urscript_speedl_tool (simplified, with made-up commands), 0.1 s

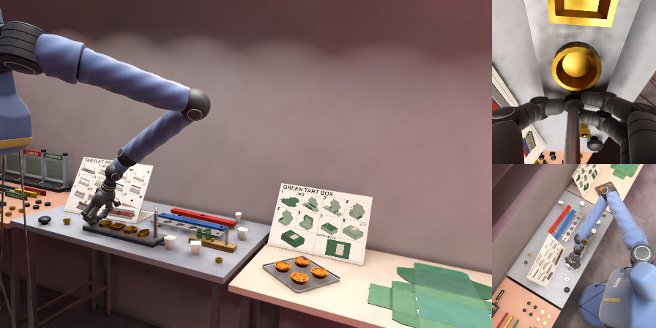R -653 584 1566, -38 91 15, -37 0 -93, 21, tips 0 -24 159, 15 20 160, -15 18 160. Base. Camera 1419, 1 17 99, 100 -7 0

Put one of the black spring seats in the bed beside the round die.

speedl(in_tool([0.002, 0.000, 0.004, 0.00, 0.00, 0.00]), a=5)
rq_move(223)
set_thumb([0.000, -0.020, 0.004])
set_index([0.000, 0.009, 0.005])
set_middle([0.000, 0.000, 0.000])
set_base([0.000, 0.000, 0.00])
